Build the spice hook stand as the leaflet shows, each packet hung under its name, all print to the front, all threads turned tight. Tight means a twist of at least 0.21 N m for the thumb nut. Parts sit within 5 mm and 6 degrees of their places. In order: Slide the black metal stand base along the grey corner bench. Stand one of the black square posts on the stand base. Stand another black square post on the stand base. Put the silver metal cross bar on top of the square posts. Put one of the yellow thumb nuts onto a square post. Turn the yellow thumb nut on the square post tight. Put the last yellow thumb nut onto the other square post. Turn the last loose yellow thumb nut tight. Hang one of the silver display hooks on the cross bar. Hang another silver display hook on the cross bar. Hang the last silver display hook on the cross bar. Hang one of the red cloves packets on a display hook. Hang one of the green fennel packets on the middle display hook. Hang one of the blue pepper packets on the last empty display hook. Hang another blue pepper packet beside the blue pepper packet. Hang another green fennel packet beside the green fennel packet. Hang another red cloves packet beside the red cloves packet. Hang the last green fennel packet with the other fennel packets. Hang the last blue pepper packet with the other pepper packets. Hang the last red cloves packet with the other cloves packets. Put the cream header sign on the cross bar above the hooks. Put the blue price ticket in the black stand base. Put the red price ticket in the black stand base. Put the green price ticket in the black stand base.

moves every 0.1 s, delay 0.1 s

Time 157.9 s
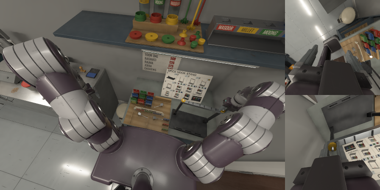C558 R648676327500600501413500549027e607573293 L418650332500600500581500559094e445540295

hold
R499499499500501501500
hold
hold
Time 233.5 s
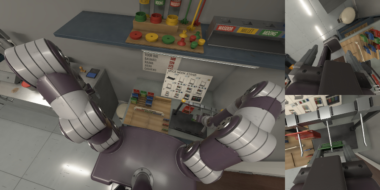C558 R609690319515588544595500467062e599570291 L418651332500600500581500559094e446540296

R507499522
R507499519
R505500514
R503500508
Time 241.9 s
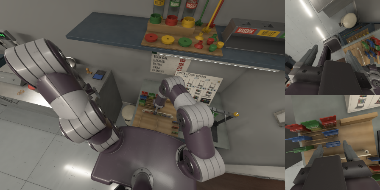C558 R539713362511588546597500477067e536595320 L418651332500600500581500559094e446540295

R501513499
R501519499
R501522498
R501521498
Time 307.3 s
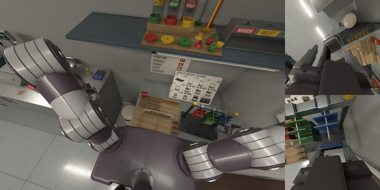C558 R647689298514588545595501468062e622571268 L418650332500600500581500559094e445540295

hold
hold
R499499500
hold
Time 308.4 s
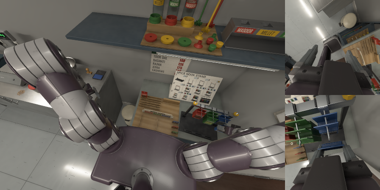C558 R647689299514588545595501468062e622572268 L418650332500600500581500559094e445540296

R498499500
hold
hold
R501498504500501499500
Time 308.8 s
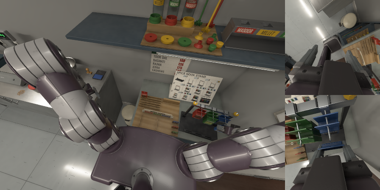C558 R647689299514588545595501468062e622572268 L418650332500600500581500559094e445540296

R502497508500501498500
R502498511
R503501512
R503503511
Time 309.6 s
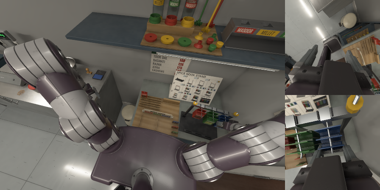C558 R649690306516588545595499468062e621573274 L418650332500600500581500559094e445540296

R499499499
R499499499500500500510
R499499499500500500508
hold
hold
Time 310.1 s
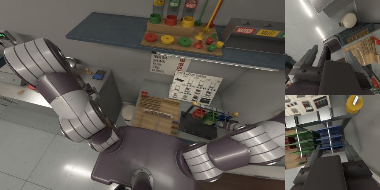C558 R649690306516588545595499468072e621573274 L418650332500600500581500559094e445540296

hold
hold
hold
hold
R499498499
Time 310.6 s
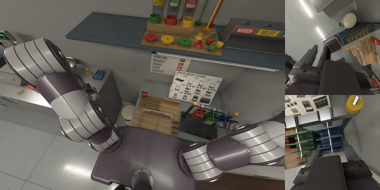C558 R649690306516588545595499468070e621573274 L418650332500600500581500559094e445540296

R498490495
R496478489
R493464481
R487456478500500500497
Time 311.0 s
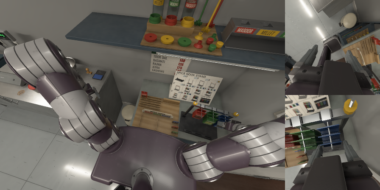C558 R648684303516588545595499467070e619569271 L418650332500600500581500559094e445540296

R473461487499501501500
R459473501497502503500
R449488516495501504500
R443499525495500504500
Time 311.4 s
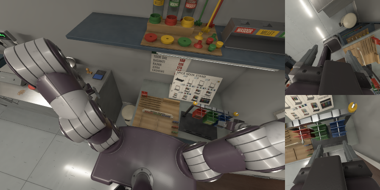C558 R636669301515590542594500465067e608553269 L418650332500600500581500559094e445540297

R442504528495499504500
R442505528496498503500
R442506528496496501500e468500534
R443507528497494500500
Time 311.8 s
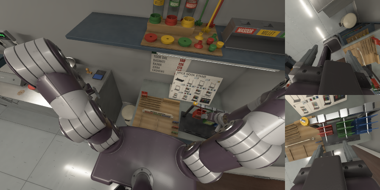C558 R611671312511593535594501467067e595550280 L418650332500600500581500559094e445540295

R444508531498492500500
R445510533499492500500
R447512534500492500500
R448513535500491499500
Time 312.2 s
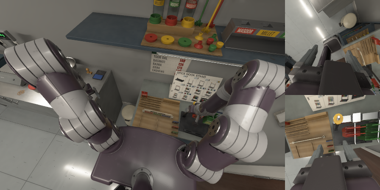C558 R587675327509594533597499476067e579552295 L418651332500600500581500559094e446540296

R450515537501492499500
R451516538502494500500
R452517539502495500500
R454518540502495500500
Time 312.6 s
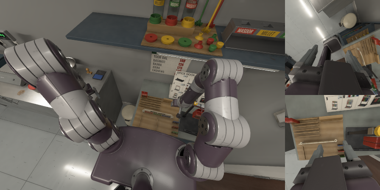C558 R566682343508594534599497486067e562560306 L418651332500600500581500559094e446540296

R454518540503497500500
R454518540503499500500
R454518540503500500500
R455518540504501500500
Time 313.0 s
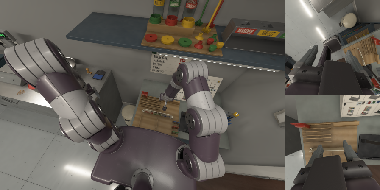C558 R546691360508593537599496489067e547570316 L418651332500600500581500559094e446540296

R455517541504502500500
R454517542504503501500
R454518542505504501500
R455518542505504501500
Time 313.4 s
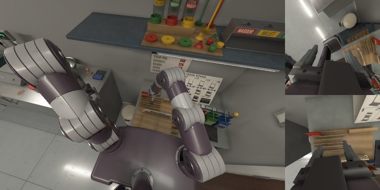C558 R527699378509591541599497484067e533584322 L418651332500600500581500559094e446540295

R457519540505504501500
R461520535504505502500
R474522521503503502500
R488521509
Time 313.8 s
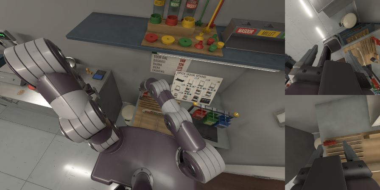C558 R510708394512589544597499477067e524605323 L419651332500600500581500559094e446540295

R496513503
R499504500
R500501499501500500500
hold
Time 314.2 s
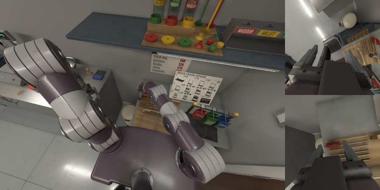C558 R508713396511588545597500477067e522615322 L419651332500600500581500559094e446540295

hold
hold
hold
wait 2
R502498498
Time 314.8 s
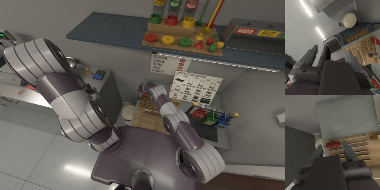C558 R508713396511588546597499477067e522615322 L419651332500600500581500559094e446540295

R502498497
hold
hold
R500507498500500501500
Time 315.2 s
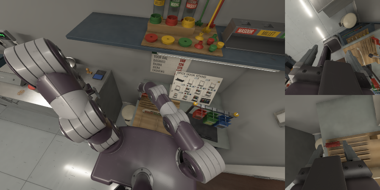C558 R508713395511588546597499477067e522615322 L419651332500600500581500559094e446540295

R500515498499500502500
R500519498
R500520498
R500520498
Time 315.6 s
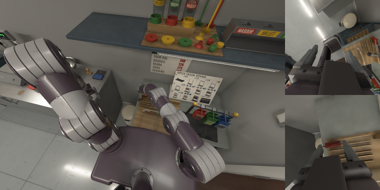C558 R508719395510589545597501477067e523621322 L419651332500600500581500559094e446540295

R501518499
R501513499
R501508498501500500495
hold
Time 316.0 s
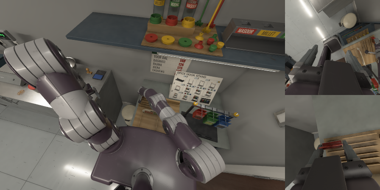C558 R508727395510589545597501477067e524632320 L419651332500600500581500559094e446540295

R500500498500500500495
hold
R501499499
hold
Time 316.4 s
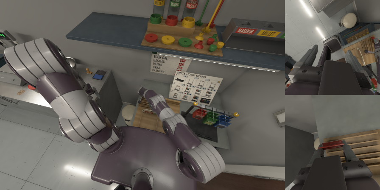C558 R508728395510589545597501477062e524634319 L419651332500600500581500559094e446540295

R501498499
R501488499500500500505
R501475499
R501458499
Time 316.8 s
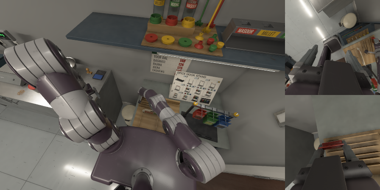C558 R508726395510589545597501477062e524631320 L419651332500600500581500559094e446540295

R501445499
R502437498
R505437496
R515445487499498497500
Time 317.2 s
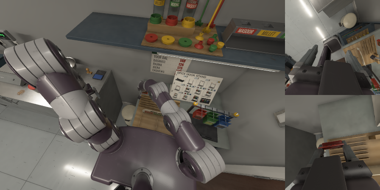C558 R508705395510589546597501477062e523606322 L419651332500600500581500559094e446540295

R527457476499496494500
R538475466499494492500
R546492458499492491500
R549500454498492491500
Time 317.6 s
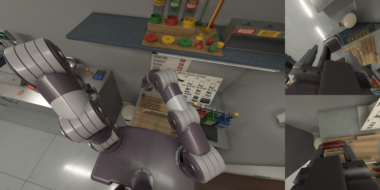C558 R518687387513588546598494483062e527582319 L419651332500600500581500559094e446540295

R549501453497493491500
R548501453496493492500
R548501453496494494500
R549501453496496496500
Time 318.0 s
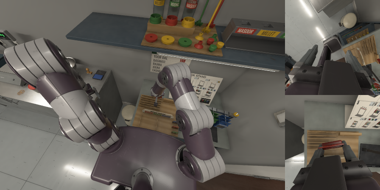C558 R538687368518588545598482496062e535573317 L418651332500600500581500559094e446540295

R548501453496497497500
R548502453495498499500
R547502453495499501500
R547501454497502503500
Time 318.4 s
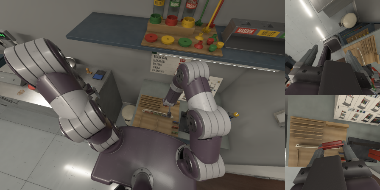C558 R559688348519590540598478503062e548568314 L418651332500600500581500559094e446540296

R547501454498505504500
R546501454499507506500
R546501454501509507500
R546501455503512507500
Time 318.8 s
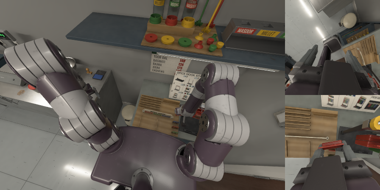C558 R579689329515592536599485498062e570567308 L418651332500600500581500559094e446540296

R546501457505514507500
R547500463508515506500
R545500471509514505500
R533500491506510502500
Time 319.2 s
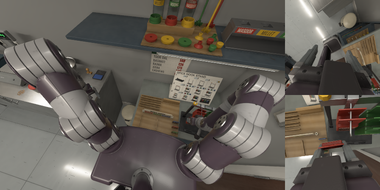C558 R598689311512590541598497478062e597569293 L418651332500600500581500559094e445540296

R519500509502506500500
R508499512
hold
hold
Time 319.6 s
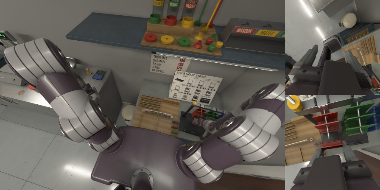C558 R608690311514588545595501468062e604570289 L418651332500600500581500559094e445540296

hold
hold
R501499499
hold
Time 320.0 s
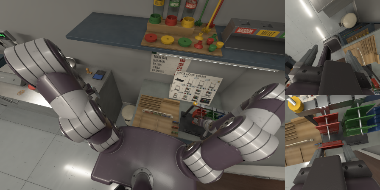C558 R608690312514588545595500468062e604570289 L418651332500600500581500559094e445540296

R499499500500501500500
Re513501510
Re513502509
Re514502509
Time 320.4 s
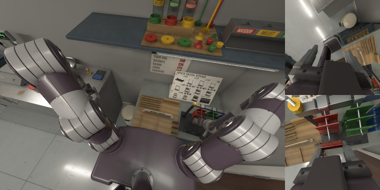C558 R609689312515588544595500468062e603570289 L418651332500600500581500559094e445540296

Re514502509
Re514502509
Re514502509
R499500500
hold
Re513503509
Re514501509
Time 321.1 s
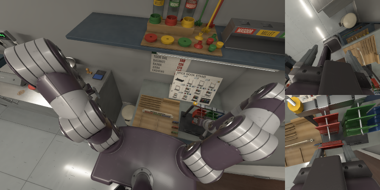C558 R608690312515588544595500468062e603570289 L418651332500600500581500559094e445540296

Re514501509
hold
R500498501
R500496504501499500500
R502496507
R503499509
R504502510
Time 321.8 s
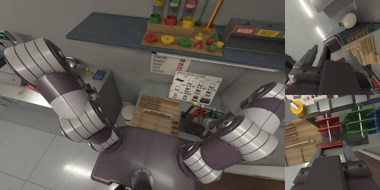C558 R609689314514588545595501468062e603569289 L418651332500600500581500559094e445540296

R504503511
R503502508
hold
hold
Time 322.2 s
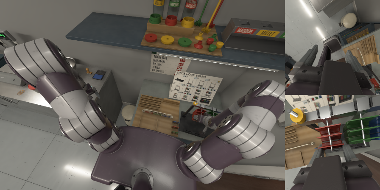C558 R610690318514588545595501468062e602570292 L418651332500600500581500559094e445540296

R499499499
hold
R500500499500500499510
R500500499500500499508
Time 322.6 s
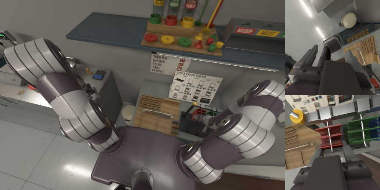C558 R610690319514588545595501468062e602570292 L418651332500600500581500559094e445540296

hold
hold
hold
hold
hold
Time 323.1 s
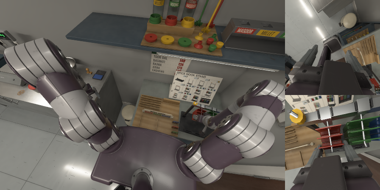C558 R610690319515588545595500468070e602570293 L418651332500600500581500559094e445540296

hold
R499494496
R497484491
R495470485
R493457478
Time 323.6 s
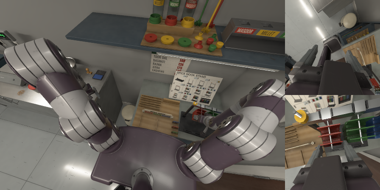C558 R609686316515588545595500468070e601567290 L418651332500600500581500559094e445540296

R493462479
R496481488e489483484
Re492497492 Le501500499
R492499501496495500495
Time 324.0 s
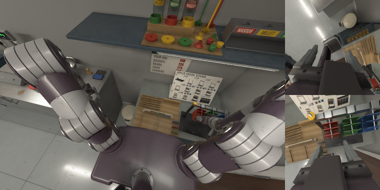C558 R608673310515588545595500468070e595553281 L418650332500600500581500559094e446540296

R476496501489486500500
R463500504484479498495
R457510510481474496500
R454519516481471496495
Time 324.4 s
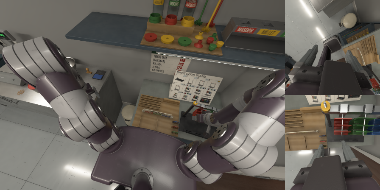C558 R596673311509594532599494492060e585550283 L418650332500600500581500559094e445540296

R451523519483468497500
R449524521485468499495
R447524522488470500500
R446526521490471501495
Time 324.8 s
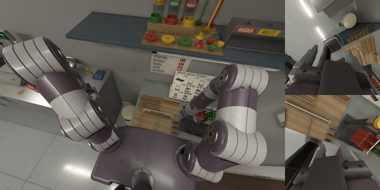C558 R575682321503600509592493539050e570557296 L418650332500600500581500559094e446540296

R445527521492472502500
R445528523494474502495
R446527524497476501500
R447525524499477501495
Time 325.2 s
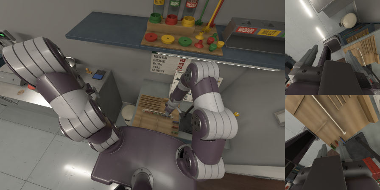C558 R551694331501600498569501573040e553568313 L418650332500600500581500559094e446540295

R447524525501478501500
R447525526503481503495
R447525527504483506500
R447524526504485508494
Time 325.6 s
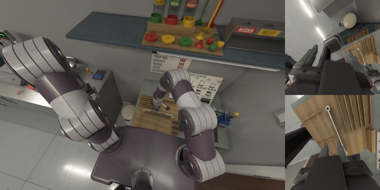C558 R528705342500600499543501590030e536581318 L418650332500600500581500559094e446540295

R448523526505487510500
R455520522505490511500
R467514516504493509500
R481508510502496506500
